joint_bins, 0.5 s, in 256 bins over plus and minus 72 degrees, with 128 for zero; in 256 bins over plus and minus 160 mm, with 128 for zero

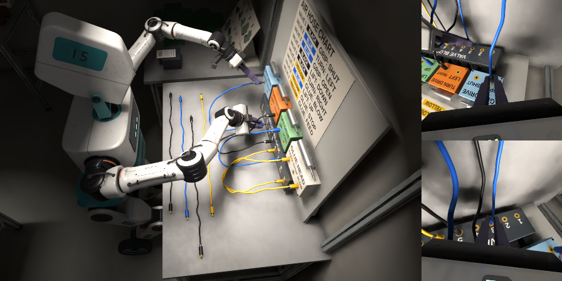R joints 101 2 -111 72 -119 45 -78, 676 100 68, 70 29 -65, 1 91 42, 13. L joints 120 52 -112 88 -82 43 -133, 676 253 199, 70 -30 -64, 0 90 -43, 13. Torso joints 247. Base. Camera 374 -655 1037, 6 58 -82, 100 -10 0

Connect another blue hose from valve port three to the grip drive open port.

125 125 129 115 136 124 115 1 123 121 131 115 134 128 120 0 128 128 128 128
